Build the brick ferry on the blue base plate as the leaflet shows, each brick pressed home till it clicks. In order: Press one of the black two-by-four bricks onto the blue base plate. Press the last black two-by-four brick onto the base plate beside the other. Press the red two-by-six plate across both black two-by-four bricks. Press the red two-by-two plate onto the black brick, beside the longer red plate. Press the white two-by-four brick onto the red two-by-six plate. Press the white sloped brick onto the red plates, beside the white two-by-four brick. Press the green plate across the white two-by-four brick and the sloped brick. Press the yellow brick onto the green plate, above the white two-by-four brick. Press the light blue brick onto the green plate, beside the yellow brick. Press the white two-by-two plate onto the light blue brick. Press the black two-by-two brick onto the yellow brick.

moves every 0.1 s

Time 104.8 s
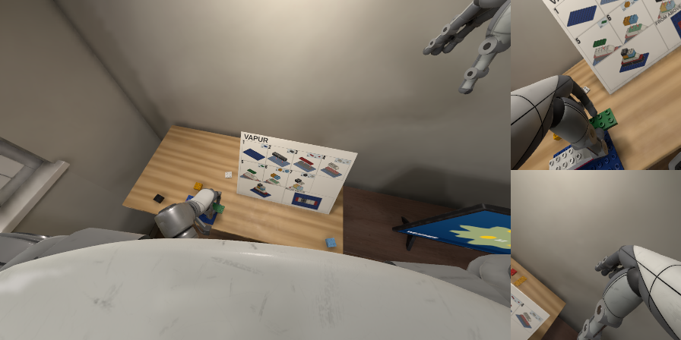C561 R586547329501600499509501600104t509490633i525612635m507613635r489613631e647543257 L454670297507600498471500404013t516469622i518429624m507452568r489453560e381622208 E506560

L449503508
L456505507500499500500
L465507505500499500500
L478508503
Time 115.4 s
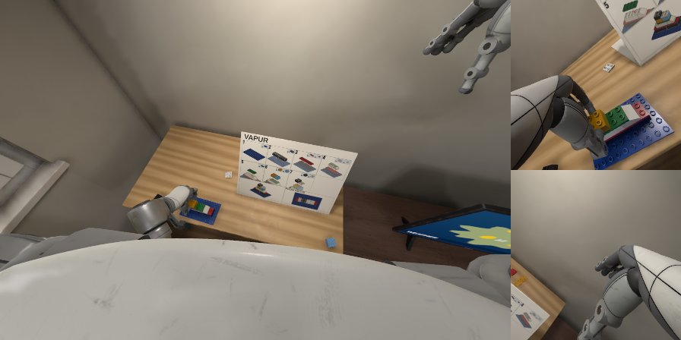C561 R586547329501600499509501600104t509490633i525612635m507613635r489613631e647543257 L431673301499600499475499403014t516470622i518429623m507451568r489453560e367609206 E506560

Lt502471488
Lt502471488
Lt502471488
L499504498t502471488
L499507498t502471488
L499509498t502471489
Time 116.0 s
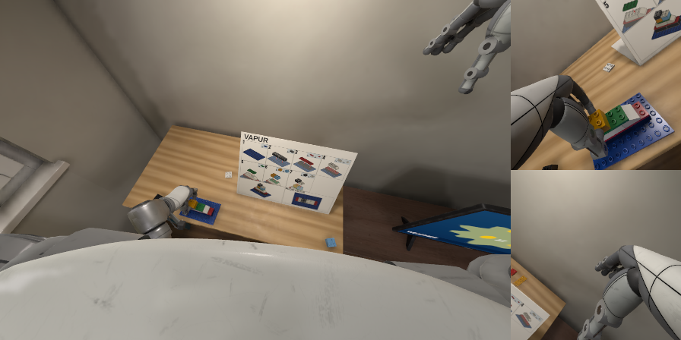C561 R586547329501600499509501600104t509490633i525612635m507613635r489613631e647543257 L431674301499600500475499403014t516470622i518429623m507451568r489453560e367609206 E506560

L499511498t502471489
L499510498t502471489
L499511498t502470489i505527487
Lt503470489
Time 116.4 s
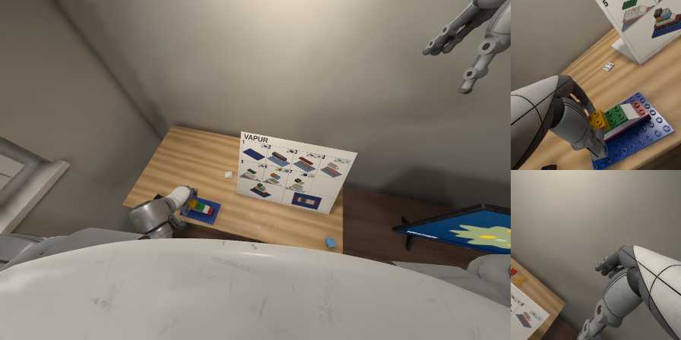C561 R586547330501600499509501600104t509490633i525612635m507613635r489613631e647543258 L430675301499600500475500403014t516471621i518429622m507451568r489453560e367609207 E506560

Lt503470490
L499509498t501485496i501515494
L499506498t500501500i499500500
L499504498i499500500
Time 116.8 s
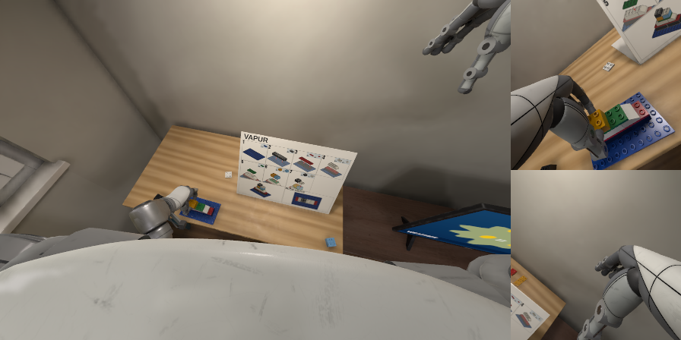C561 R586547330501600499509501600104t509490633i525612635m507613635r489613631e647543258 L431674301499600500475499403015t516472621i518430622m507451568r489453560e367609207 E506560

L499502497t500501500i500499500
L499499497i500499500
Lt500501500
Lt499504500i499495500m500500501
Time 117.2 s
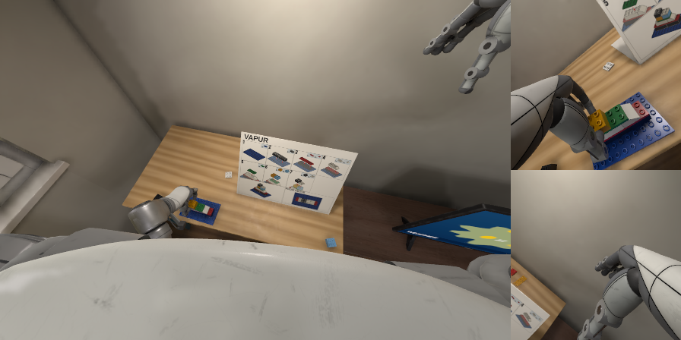C561 R586547329501600499509501600104t509490633i525612635m507613635r489613631e647543257 L431674300499600499475499403018t516473621i518427622m507451568r489453560e367609206 E506560

L500500499t499508500i499491500m500501506r500502505
Lt499506501i499492501m500502508
Li499496501m500502508r500501506
Lt500500501m500500506r500501506
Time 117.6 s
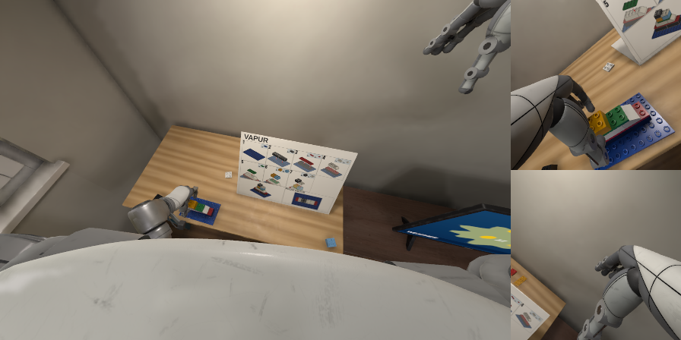C561 R586547329501600499509501600104t509490633i525612635m507613635r489613631e647543257 L431674301499600499475499403028t515480622i517419623m507453576r489455565e367609206 E506560

L499499498r500501505
L499494498m499499503r500502504
L503487499r500501502
L510480500500501500500
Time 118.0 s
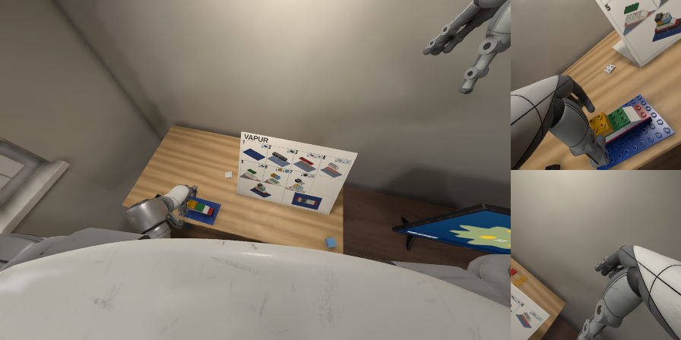C561 R586547329501600499509501600104t509490633i525612635m507613635r489613631e647543257 L431670301499600499475499403028t515480622i517419623m506453580r489457571e366608207 E506560

L521480503500503500500
L534486507500505500500
L545493509500508500500e519531556
L551498510500511500500
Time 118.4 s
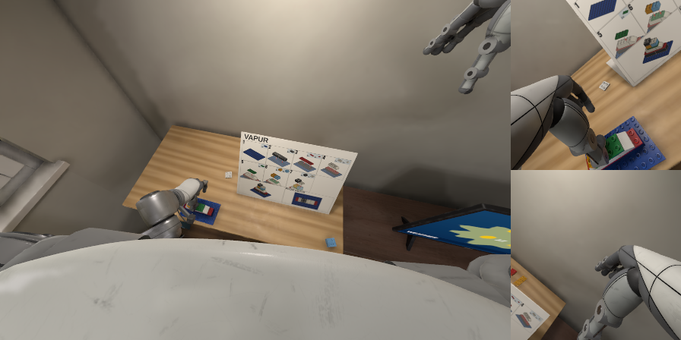C561 R586547329501600499509501600104t509490633i525612635m507613635r489613631e647543257 L445663304499600500468499405028t515480622i517419623m506453580r489457571e370616218 E506560

L553501510500513500500
L553502508500514499500
L553503504500514499500
L554504499500514499500
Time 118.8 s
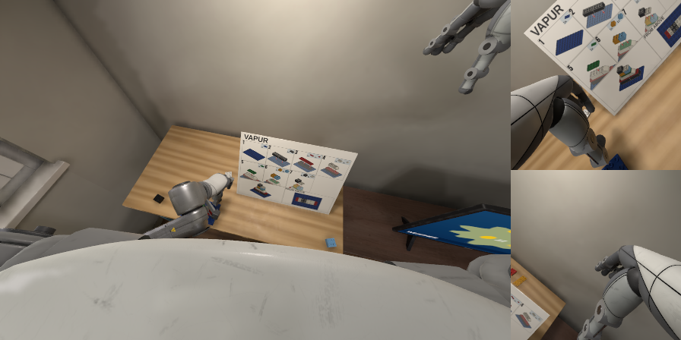C561 R586547329501600499509501600104t509490633i525612635m507613635r489613631e647543257 L468664308498600500449499414028t515480622i517419623m506453580r489457571e382627235 E506560

L554504494500514499500e534516548
L553504491500514499500
L552504487500514499500
L551503483500513499500
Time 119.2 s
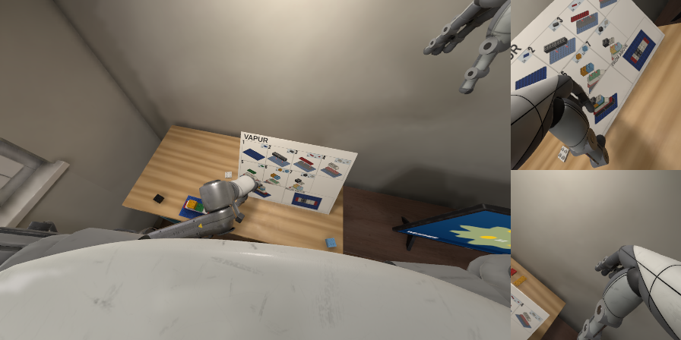C561 R586547329501600499509501600104t509490633i525612635m507613635r489613631e647543257 L492665305499600500432499426028t515480622i517419623m506453580r489457571e397634248 E506560

L550504480500513499500
L550504477499514499500
L549504475499514499500
L547504474500514499500e536502528
